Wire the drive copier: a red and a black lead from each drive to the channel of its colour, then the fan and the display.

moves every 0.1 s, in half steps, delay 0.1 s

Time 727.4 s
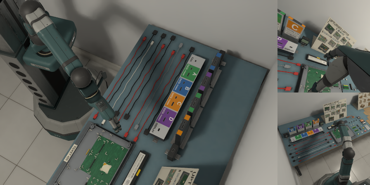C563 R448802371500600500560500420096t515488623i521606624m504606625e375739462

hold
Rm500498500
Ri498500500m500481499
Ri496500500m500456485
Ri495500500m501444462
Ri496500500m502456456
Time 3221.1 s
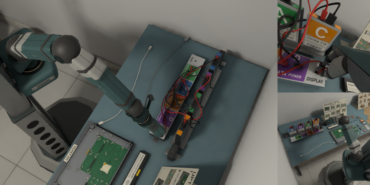C563 R497843372504597524569515429000t506542624i523545624m506545563e421723405

R496502498505510498500
R495502496508514497500
R497502496506514496500t510512497i496492496
R500502500501504498500t510513497i496491496
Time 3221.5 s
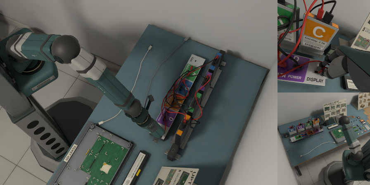C563 R497843372509596528562517424000t506543623i523546624m506545563e420722404

R502502501497494501500
R502502501i499488495
R500502500499496502500
R499502502
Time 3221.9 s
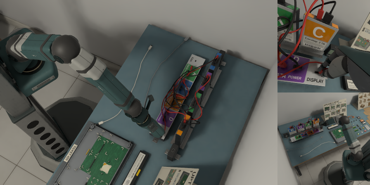C563 R497843372507596527565516425000t501541623i518546624m506545563e420722404

hold
hold
hold
R500496504
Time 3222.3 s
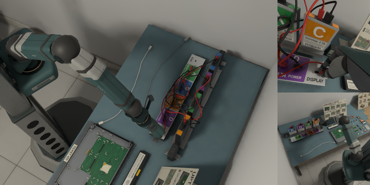C563 R497843372507596527565516426000t501541623i518546624m506545563e420722404

R500490509500498500500
R501484512t514513497i501491496
R501484512t514509499i501494498
R501490507t514508499i501495498m500499501
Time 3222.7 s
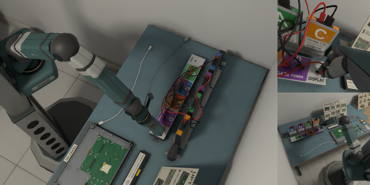C563 R497840374507596527566516426000t501540623i518546624m506545563e420720406

Rm500499502
hold
Rm500500502
R498500499498498499500
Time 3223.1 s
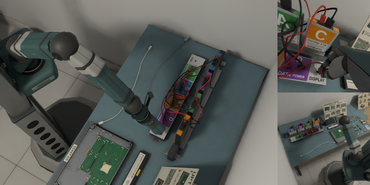C563 R497840374507596527566516426000t502540623i518546624m506544564e419720406

R493496501492488498500
R488492503482476496500
R486488502478472496500
R482490505477472498500
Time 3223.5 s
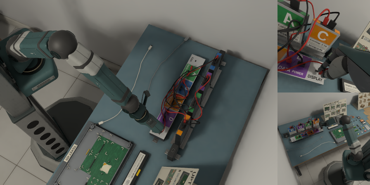C563 R495839374506598517576507435000t502540623i518546624m506545565e418717407

R473490516482476500500
R462492528490484502500
R456494541505500504500
R455500547519516507500
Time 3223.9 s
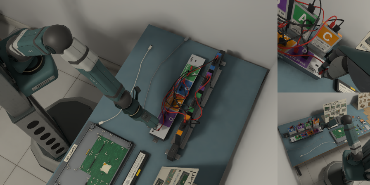C563 R487837379503599511582504443000t502540623i518546624m506545565e414712409

R459504549525526508500
R461504548527528509500
R462508551524528509500
R467510555524528509500
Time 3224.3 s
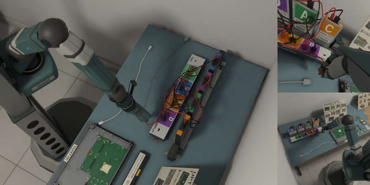C563 R479838390502596528569519430000t502540623i518546624m506545565e412708413

R468516562524528509500
R470520568523530509500
R470524572521530508500
R469526574521530508500
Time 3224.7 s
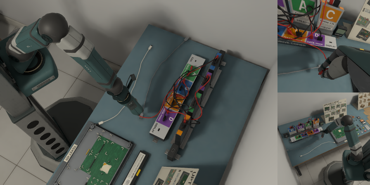C563 R472842405504590543551536422000t502540623i518546624m506545565e413707417

R472528568519528507500
R476528559514524507500
R483528545509516504500
R490526531506510501500
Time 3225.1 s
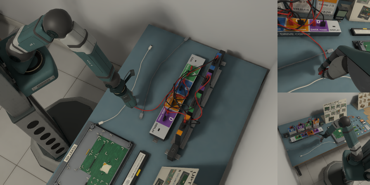C563 R467848417509585552535546418000t502540624i518546624m506545565e416709422

R494516517
R499506506
hold
R500500500
Rt513509499m500499501
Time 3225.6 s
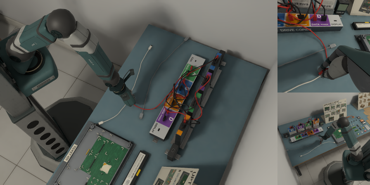C563 R466850419510585553533547418000t502540624i518546624m506545565e418710422

Rt513501501i499505501m500499503
Rt511486502i497521503m500500506
Rt510477501i497530502m500500506
Rt510477499i498531500m500500507
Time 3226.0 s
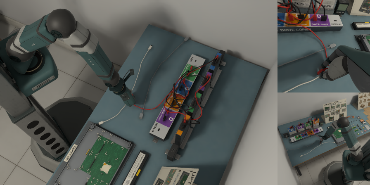C563 R466850419510585553533547418009t511529625i516561627m507544570e418710422

Rt504485499i499520498m500500503
Ri500508499m500500502
Rm500500501
hold
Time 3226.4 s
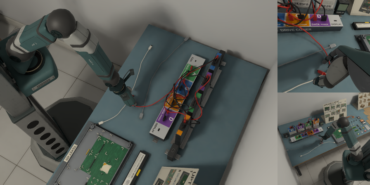C563 R466850419510585553533547418033t515514624i515580625m507544573e418710422

hold
hold
hold
hold
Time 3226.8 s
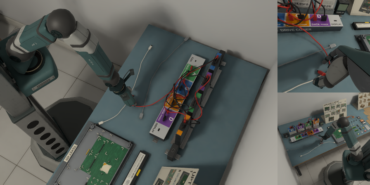C563 R466850419510585553533547418033t515514624i515580625m506544574e418710422

hold
hold
hold
hold
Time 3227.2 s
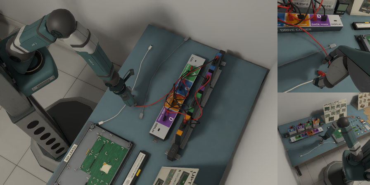C563 R466850419510585553533547418033t515514624i515580625m506544574e418710422

hold
hold
R499488502500502500500t500507500i500494500
R496474503t500513500i500488500
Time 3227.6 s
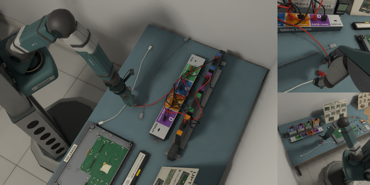C563 R466849420510584553533547418031t515515624i515579625m506544574e417709423

R495462497496492498500i500488500
R496458489493482497500t500501500i500499500
R496460485490476497500t500505499i500495499m500500499
R499464484490476497500t500503500i500496500m500500501
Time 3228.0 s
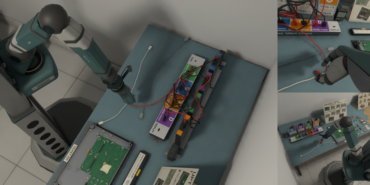C563 R465841418506587550542543420018t515523624i515570625m507544574e411703423

R499478488492484498500i500495500
Rt500501500i500499500m500500501
R500500500t500506499i500495499m500500499
Rt500502499i500498499m500500499
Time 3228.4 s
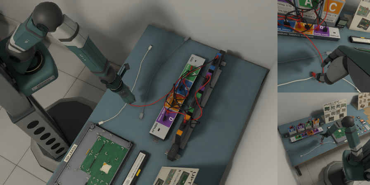C563 R465838416503588547548540422011t515528624i515565625m507544574e409702423

Rt500506499i500494499m500500498
R500500500500500500500t500498501i500502501m500500501
R487506489500508500500
R463514471503520499500
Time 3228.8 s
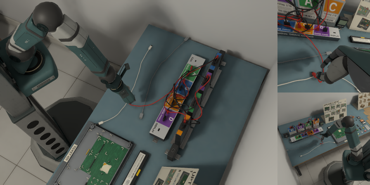C563 R464838415505588547547540421009t515530624i516564625m507544574e409702423

R456516468503522499500
R476508482
hold
hold
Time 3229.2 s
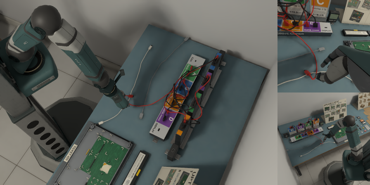C563 R459840411510587548539541418010t515529625i516565626m507544575e408702420

R498500499500500500500 B500500505
B499500518
B498500536
B497500552
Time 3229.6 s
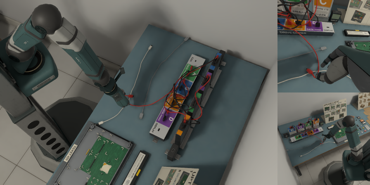C563 R459840417507587548543541420010t515529625i516565626m507544575e408702423

R500500500 B496500562
B496500565
R499500502 B496500560
B497500550
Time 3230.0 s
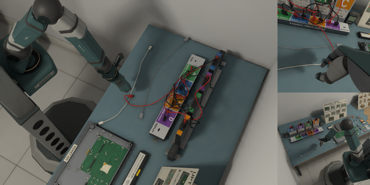C563 R458840437498587549557541429010t515529625i516565626m507544575e407702434

R500500500 B498500534
B499500516
R501500499
R501500499
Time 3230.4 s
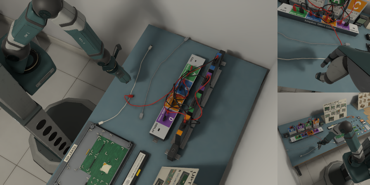C563 R457840444495587549562541433010t515529625i516565626m507544575e406702437

hold
hold
R509514487501508487500
R520528472502516474500
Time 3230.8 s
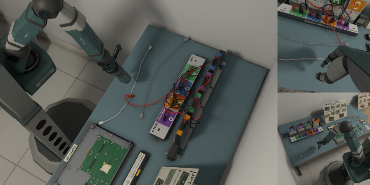C563 R458841443499587549562539432010t515529625i516565626m507544575e407703437

R523530467502518469500
R520524467503518467500
R513518466503518467500
R507514466503518467500
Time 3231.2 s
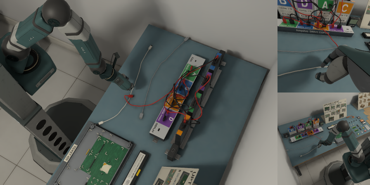C563 R463847436526583549560526424010t515529625i516565626m507544575e414710432

R503510464503518467500
R500504467503516467500
R494498468501516466500
R490494466501516466500
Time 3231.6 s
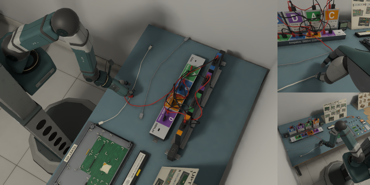C563 R464847429550573546555514417010t515529625i516565626m507544575e420719428

R486488468503516467500
R482484470503516467500
R478480471503516465500
R473478473503514465500
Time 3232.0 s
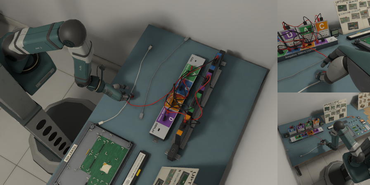C563 R461843422571558540547503412010t515529625i516565626m507544575e425728422

R471482476501514466500
R471490479501512466500
R484512488502506477500
R499532499
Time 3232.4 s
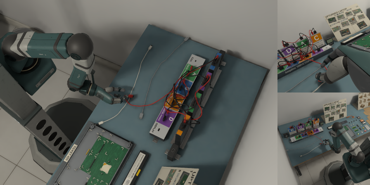C563 R456841418585540535540495408010t515529625i516565626m507544575e429741417

R506526503
R501510501
R500502500
hold
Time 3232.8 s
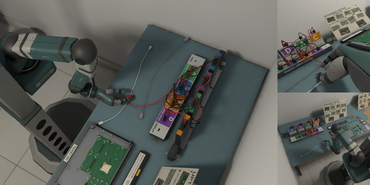C563 R457844418585539535540495409010t515529625i516565626m507544575e430745417

R504502501t500501500i500499500
R516512506500498500500
R527524512500496500500
R523528510500496500500
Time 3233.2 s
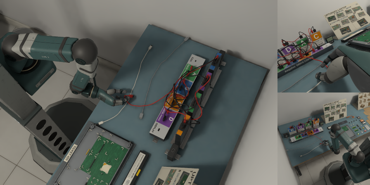C563 R460847420584539537542495409009t515529625i516564626m507544575e431747418

R513526507
R504516501
R501506501500500500500
hold
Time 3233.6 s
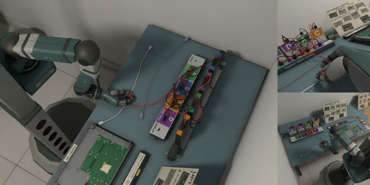C563 R462851420584539538543495410009t515529625i516564626m507544575e432751419

hold
hold
Rt500506500i500494500
hold
Ri500494500
